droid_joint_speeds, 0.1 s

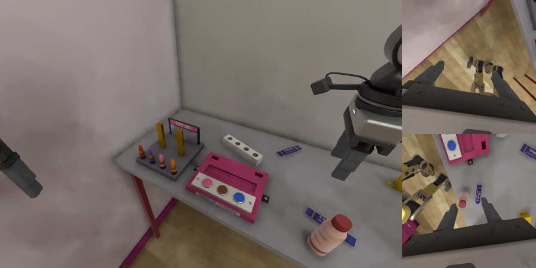R joints 89 77 -66 126 -76 108 -1, 323 -309 251, 0 0 -100, 79 -62 0, 56. L joints 120 78 -100 126 -74 102 -126, 323 310 252, 0 0 -100, 8 -100 0, 110. Torso joints 406. Base. Camera 130 -10 493, 79 -9 -60, -12 -99 0

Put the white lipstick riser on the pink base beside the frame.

[-0.01, -0.01, -0.01, -0.01, -0.02, 0.00, -0.01, 0.49, -0.04, -0.04, -0.02, -0.04, -0.02, -0.04, -0.01, 0.00, 0.000, -0.222, 0.001, -0.46]
